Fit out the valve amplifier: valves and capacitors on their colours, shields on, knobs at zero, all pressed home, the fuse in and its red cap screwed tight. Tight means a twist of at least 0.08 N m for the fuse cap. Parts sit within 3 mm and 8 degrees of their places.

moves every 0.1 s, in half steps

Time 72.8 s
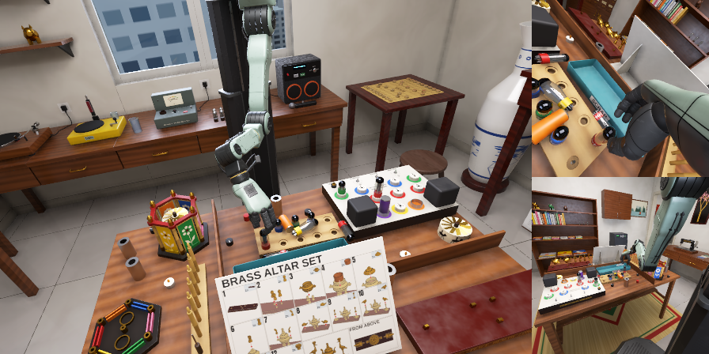C534 R480675428500600500557500418042t520526648i531586650m508587649r487548580e480630531

hold
R501504497
R501508497t500502500i500497500m500498500
R501516497i500499500m500499500
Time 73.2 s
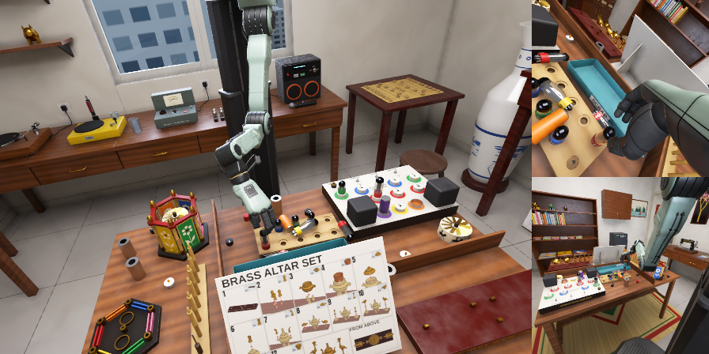C534 R480675428500600500557500418040t520527648i531585650m508586649r487548580e481630532

R500528496t501513498i499494499m500494499r500500498
R500546496t500500501i500499500m500499500r500500501
R501552497500502500500t500504500i500497500m500498500r500501500
R500542500t499495501i501501501m500501501r500500501
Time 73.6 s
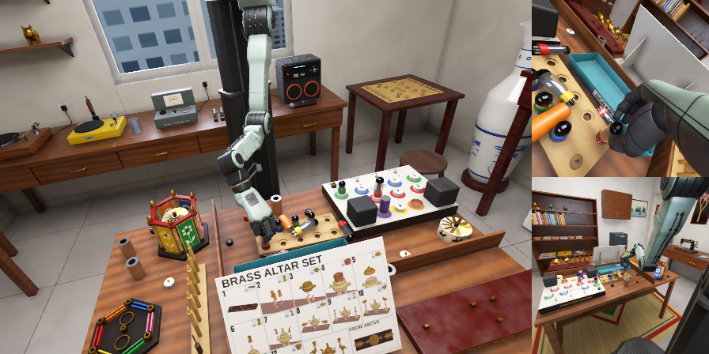C534 R480684428500600500556500417032t520531648i531582650m508583649r487549580e481630532

R500526500i500501500
R501512497
R501506497
hold
hold
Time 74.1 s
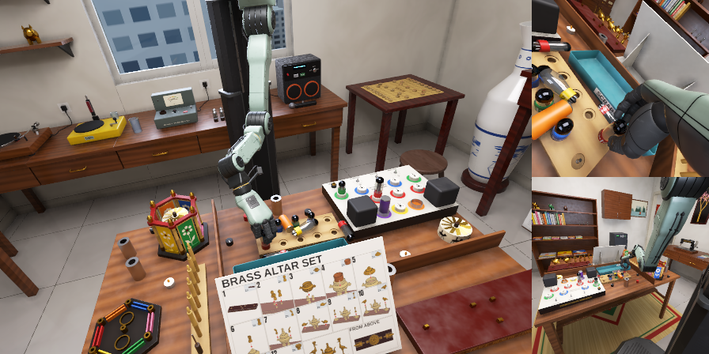C534 R480686428500600500556500417036t520529648i531583650m508584650r487548580e481631532

Rt500503500i500498500m500497500
Rt500505500i500496500m500495500
Rm500495500
Rt500504500i500496500m500495500
Rt500503500i500496500m500495500
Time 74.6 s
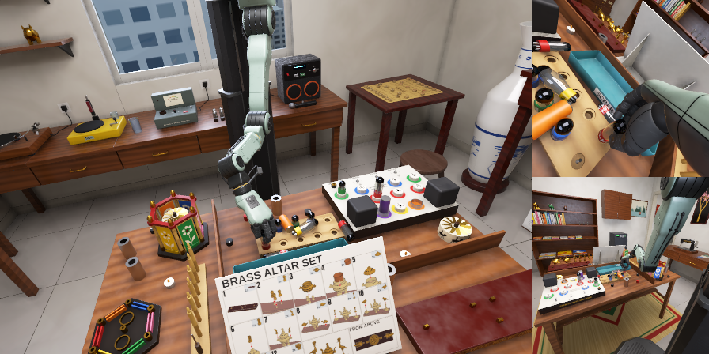C534 R480686428500600500556500417027t520533648i531579650m508579650r487548580e481631532

Rt500499500i500496500m500499500
Ri500496500
Rt500506499i500499500m500496499
Rt502521494i499493497m500490496r500500497
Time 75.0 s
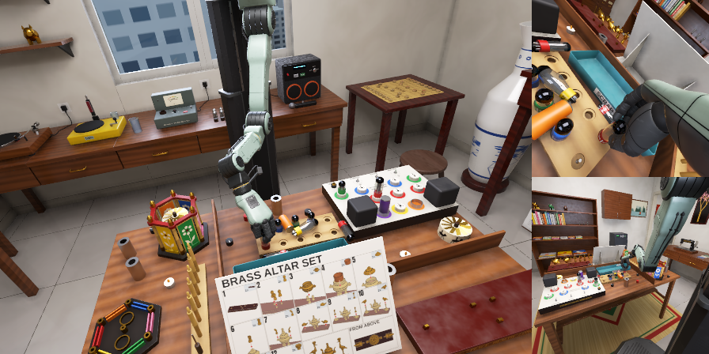C534 R480686428500600500556500417026t520532649i531576650m508577650r487548580e481631532

Rt502525493i499491497m500488496r500500496
R500498496t502525492i498490497m500488495
R501482497t502525492i498489497m499487495r500500496
R503458496t502526491i498488496m499486494
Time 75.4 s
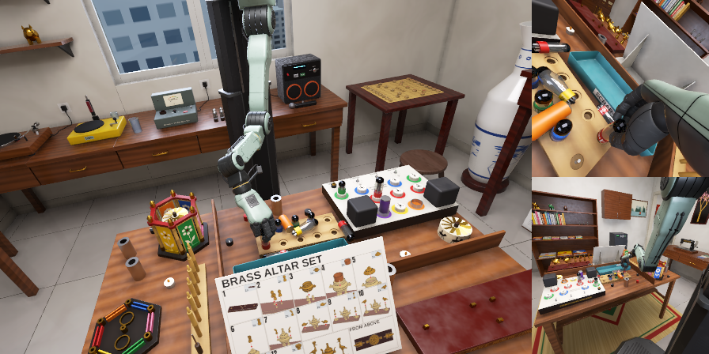C534 R480684428500600500556500417022t520536648i531576650m508576650r487548575e481631532

R506432499r500500497
R523424497t503530489i498486495m499484493r500501497
R550438496t503533487i498484494m499483492r500501497
R575456496t503535486m499482491r500501497
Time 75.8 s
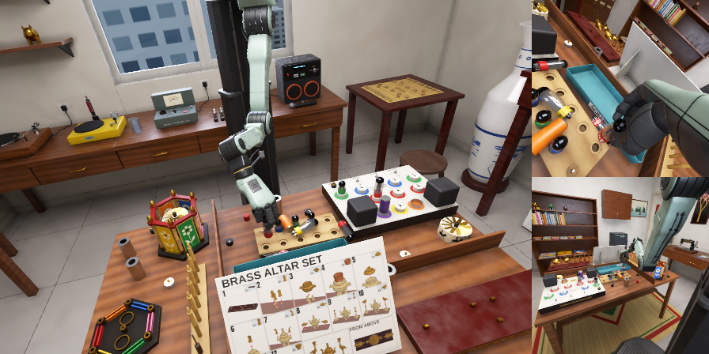C534 R486669428500600499556499417021t520536648i531576649m507576650r487549571e483630531

R597470499502502499500m500482492r500501497
R605478501
R605478506500502500500i497484494r500501498
R606478507500502500500
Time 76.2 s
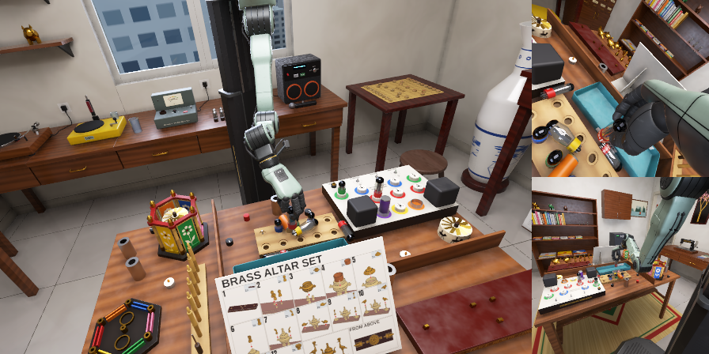C534 R508662429500600500555500416021t520536648i532576649m508576650r487550568e491631532

R605480510
R603480515502502499500
R602478518
R602478521499502498500
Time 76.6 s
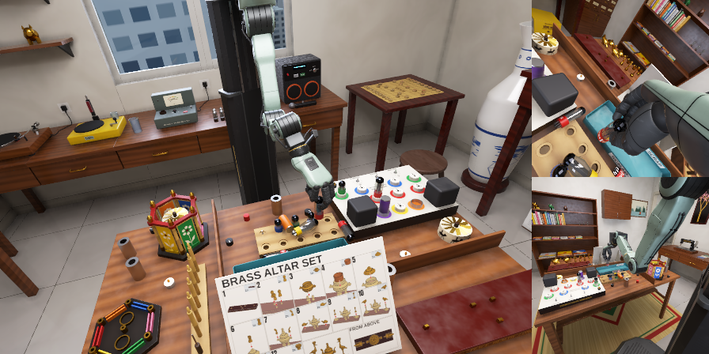C534 R531656433499600500553501415021t520536648i531576649m508576650r487551568e499631533

R601478524
R601480528
R600480531500502500500
R597486534
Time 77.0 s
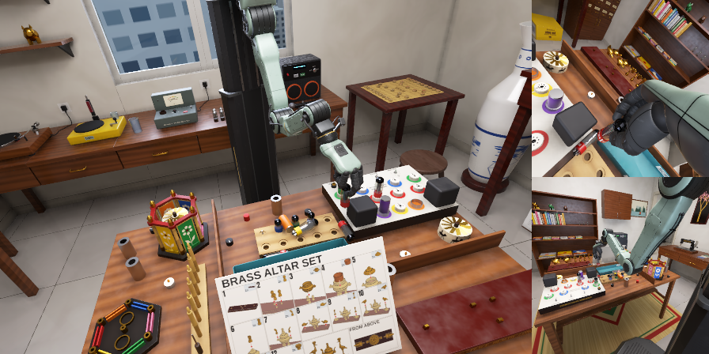C534 R554651440499600500552500415021t520536648i531576649m508576650r487551568e508631534

R595490538501502497500
R592492542
R591494544
R587494549502502499500
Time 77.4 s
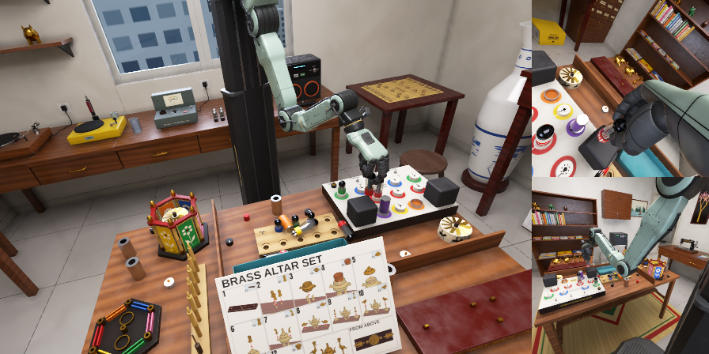C534 R577649450500600500551500414021t520536648i531576649m508576650r487551568e515630537

R582492552
R578496554499502498500
R577506556
R576524555
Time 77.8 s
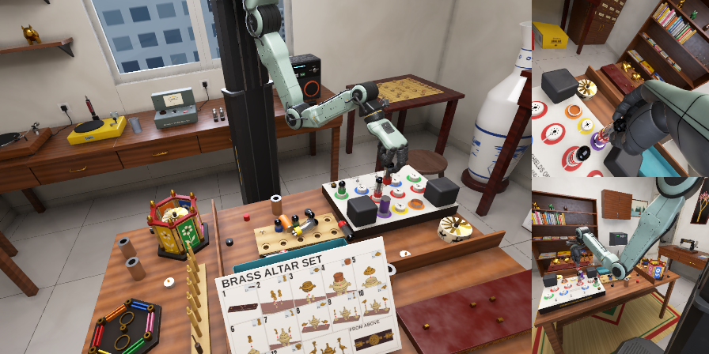C534 R596648462500600499549499413021t520536648i531576649m508576650r487551568e523630542

R573548552502502499500
R562566549
R553574544
R539564536
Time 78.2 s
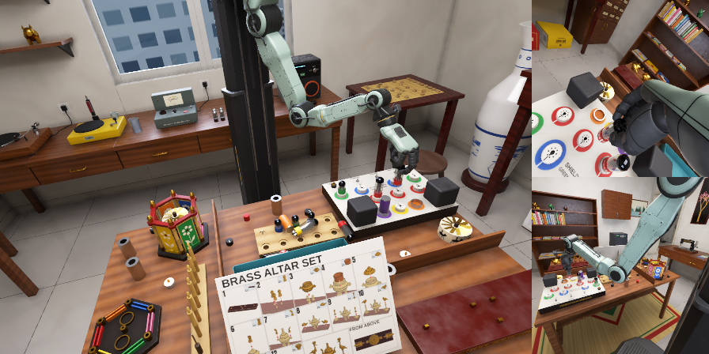C534 R611661474499600500549500413021t520536648i531576649m508576650r487551568e526631548

R524546524
R513528511t504534486i497483494r500501500
hold
hold
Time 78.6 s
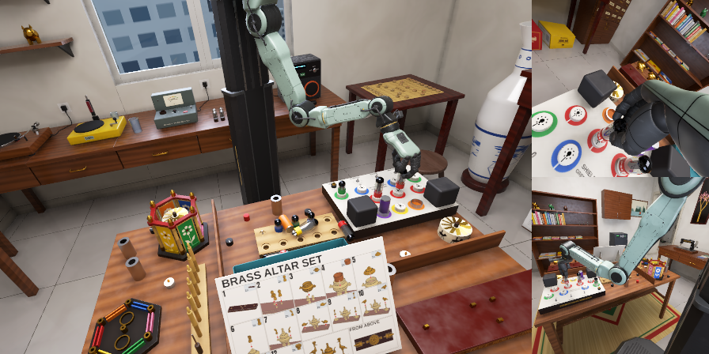C534 R615668478500600500549500413021t520536648i531576649m508576650r487551568e527631550

R496502497
hold
hold
R497502499500502500500
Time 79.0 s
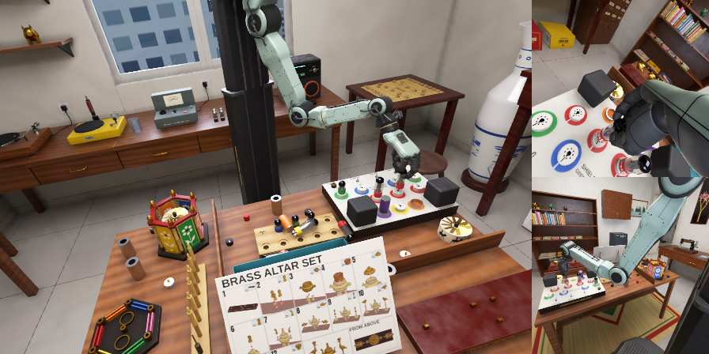C534 R614668477500600500549500413021t520536648i531576649m508576650r487552568e526631550

R497500499
hold
hold
hold
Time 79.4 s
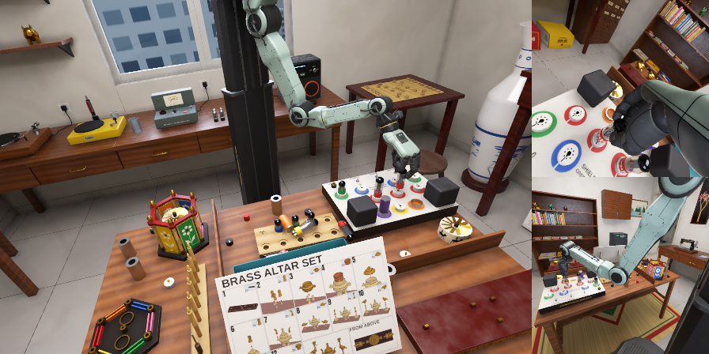C534 R614668478500600500548500412021t520536648i531576649m508576650r487552568e526631550

R497504499496508502500
R496508502493516504500
R496512502495512503500
R497514499
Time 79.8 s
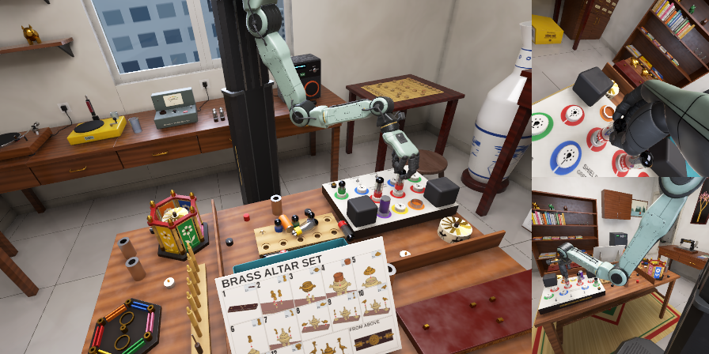C534 R614669478498600496541497409021t520536648i531576649m508576650r487552568e527632552

R498516496
R499518494
hold
hold
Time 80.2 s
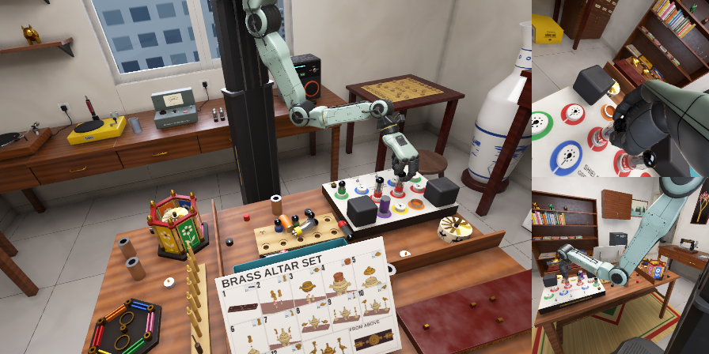C534 R614671478498600497541498409021t520537648i531576649m508576650r487552568e527631551

hold
R497520499
R496532500
R496536500
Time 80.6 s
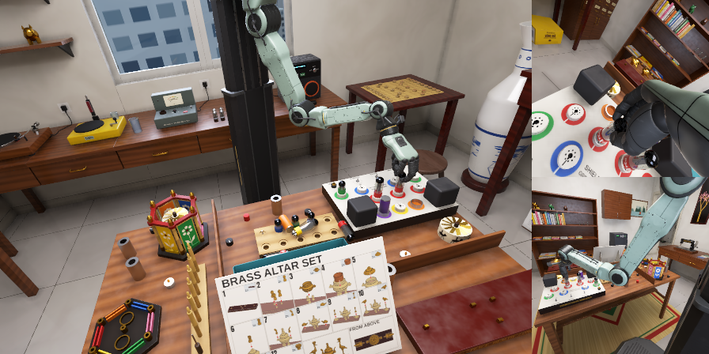C534 R614673478499600496541497409020t520537648i531576649m508576650r487552568e527632552

R496540500
R497536499
R496534497
R496524497
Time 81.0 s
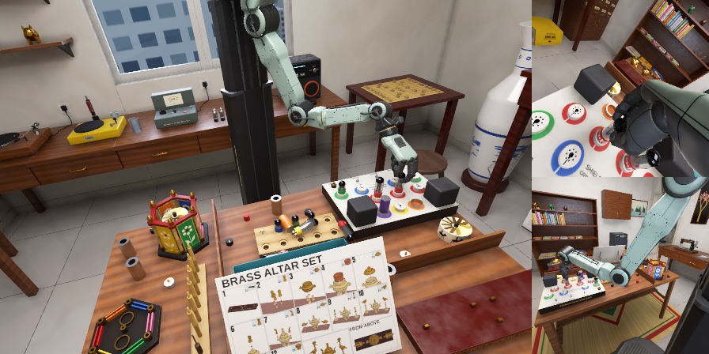C534 R614673478500600496541496409020t520537648i532576649m508576650r487552568e527632552

R499514498
R499512498
hold
R496512497
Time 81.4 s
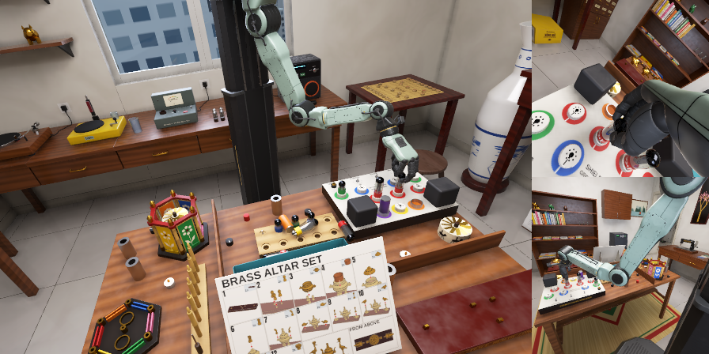C534 R614673478498600496541497409021t520536648i531576649m508576650r487552568e527632552

hold
Rt503526491i498488496m499487494
R496508497t501509498i499496499m500495498
R496506497t500499500i500501500m500501500
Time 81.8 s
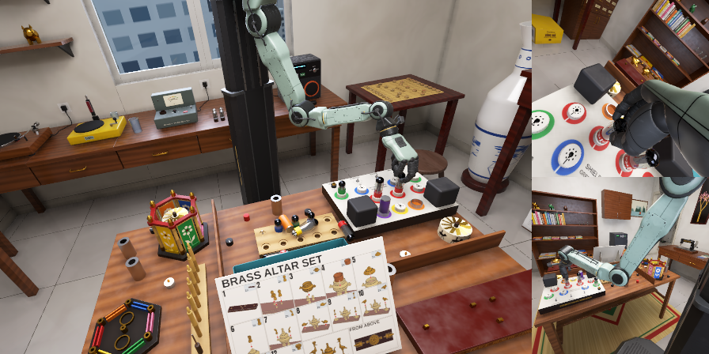C534 R614673478499600496541497409022t520536648i532576649m507577650r487552568e526632552

R496504497
hold
R496502497t500499500i500501500m500501500
R497498499t500498500i500503500m500503500
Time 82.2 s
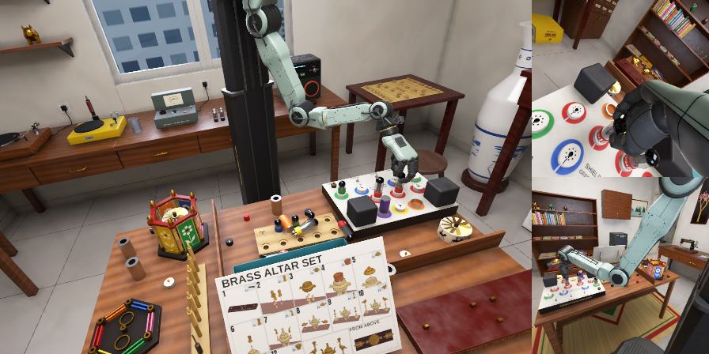C534 R614673478498600496541497409026t520534648i532578650m508578650r487552568e526632552

R499486498t499493500i499507500m500508500r500499503
R496472497t500492500i499510500m500508500r500497507
R483458493502496499500i499506501r500497508
R465452489502488499500t500497501m500502500r500498508
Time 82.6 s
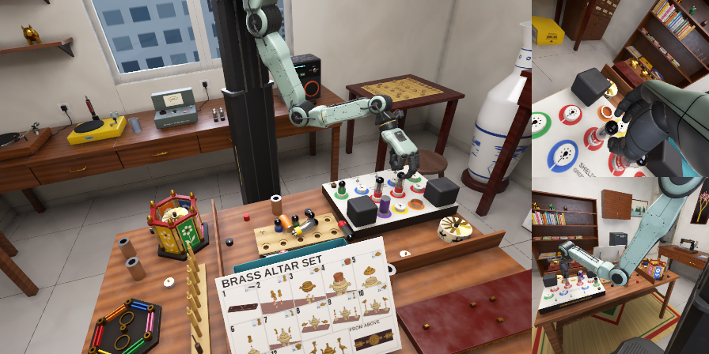C534 R612665477499600497543498410042t520526648i531587650m508587650r487549575e526632551

R439466483503480501500i500499500
R417488476503474501500r500500503
R405502474503470501500r500500502
R402508473501468502500
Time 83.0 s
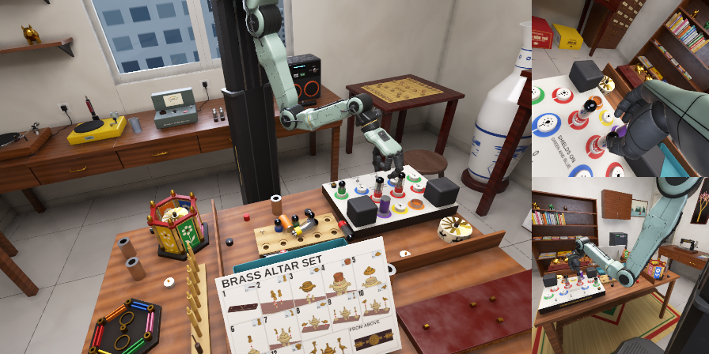C534 R593662472499600498561499421042t519526649i531586650m508587650r487548579e516635552

R402512473500466500500
R404516472502466499500
R404518472503468501500
R402518473503468501500
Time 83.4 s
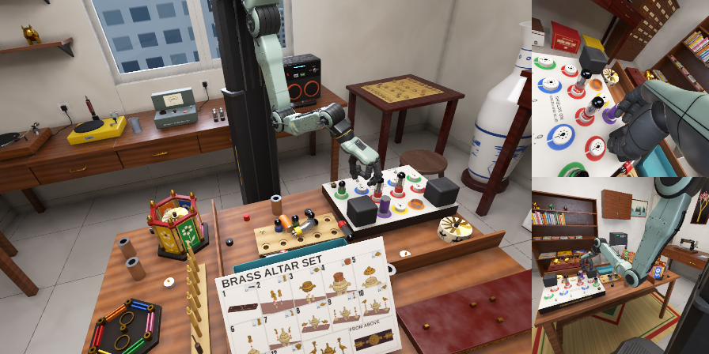C534 R572665467500600498579499439042t519526649i531586650m508587650r487548580e505637552

R402520473503468501500
R404520472501468502500
R406524473501468502500
R407530474501470502500
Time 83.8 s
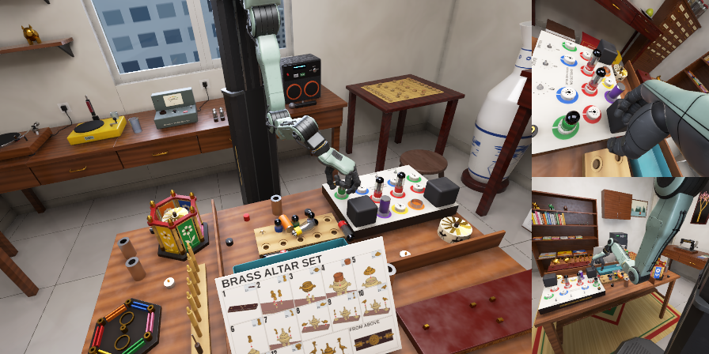C534 R551669461500600499592499461042t519526649i531586650m508587650r487548580e499637548

R409540474501470502500
R413546473503472501500
R417548476503472501500
R425548479501474502500
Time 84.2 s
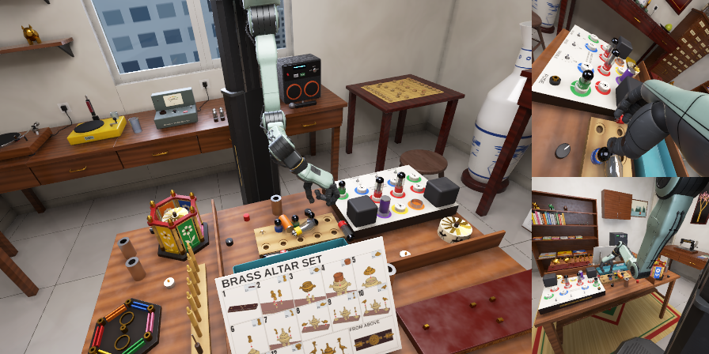C534 R532678456501600500598499482042t519526649i531586650m508587650r487548580e494635541

R444536484501482502500
R467524488501488502500
R487514493
hold
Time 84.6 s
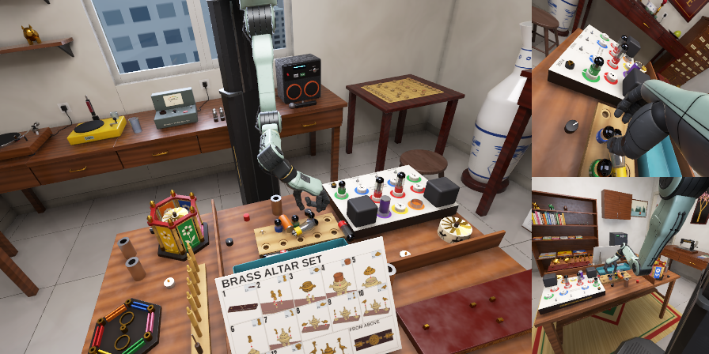C534 R524682455501600500599499490042t519526649i531586650m508587650r487548580e492633536

hold
hold
hold
hold
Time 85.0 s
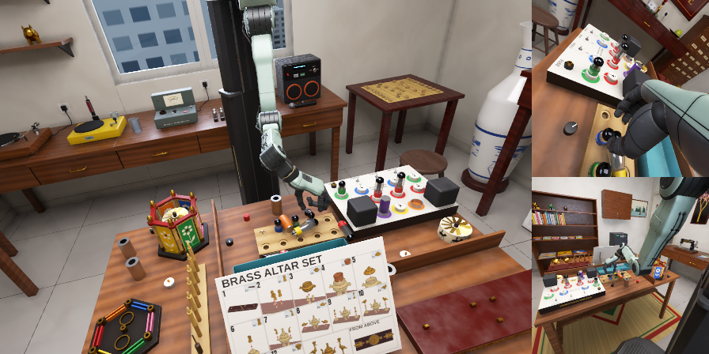C534 R525682455500600500599500490042t519526649i531586650m508587650r487548580e493633537

R498506496
R497506495500500500500
hold
hold
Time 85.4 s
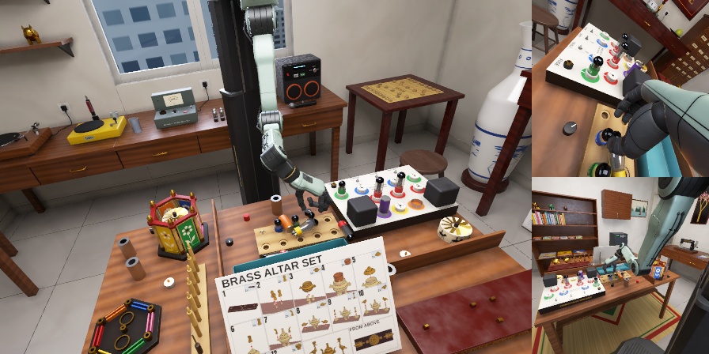C534 R526683454500600500599500490042t519526649i531586650m508587650r487548580e493633536

hold
hold
R496512497500492500500t500504500i500497500m500497500
R496524497500486500500t500505499i500499500m500498499
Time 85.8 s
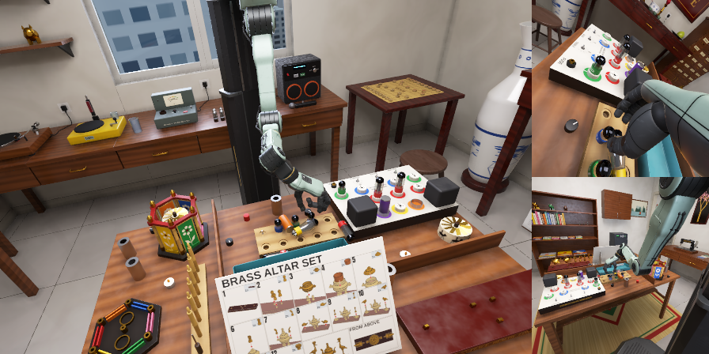C534 R525684454500600500600500494039t519527649i531585650m508585650r487548580e492633536

R501538497500490500500t501516497i499493499m500493498r500500498
R504546498t500502500i500498500m500498500r500501500
R504542498t500505499i500497500m500498500
R503532496t501514496i499492498m500493498r500501498
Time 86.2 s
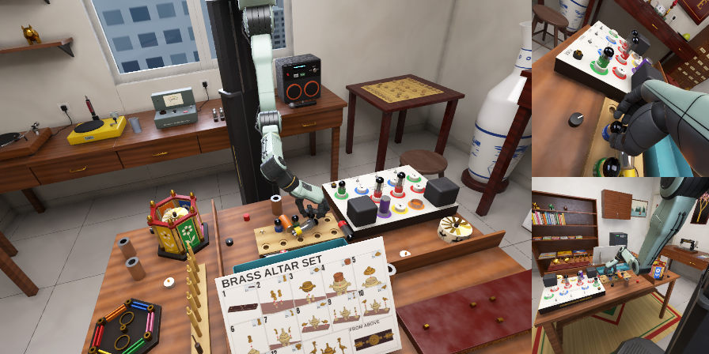C534 R525692455500600500600500497028t520535648i531581650m508582649r487549579e493632535

R500518496t500496500i500500501m500500501r500500501
Rt500493502i500502501r500499501
Rt500490503
Rt500495501
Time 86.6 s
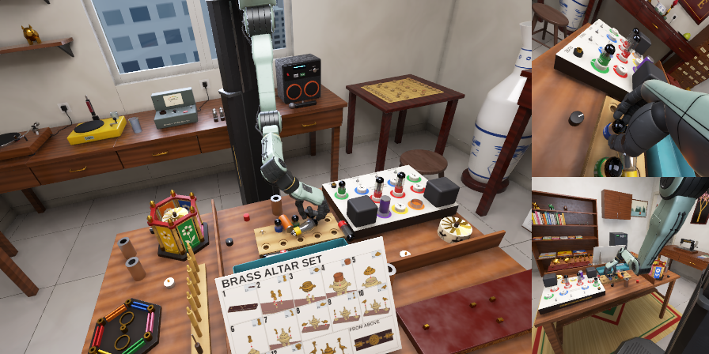C534 R525693454500600500600500496033t519530649i531582650m508582650r487548580e493632535

Rt500499500
hold
Rt500507500i500495500m500496500
Rt500506500i500494500m500494500
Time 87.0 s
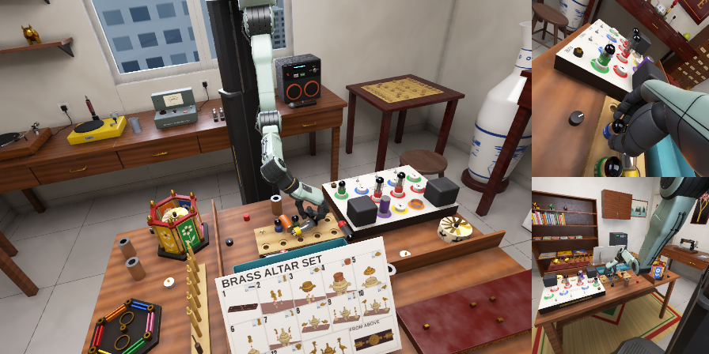C534 R525693454500600500600500496029t520532649i531580650m508580650r487548580e493632535

Rt500506500i500493500
Rt500505500i500493500m500494500
Rt500500499i500499499m500494499
R502504499m500494499
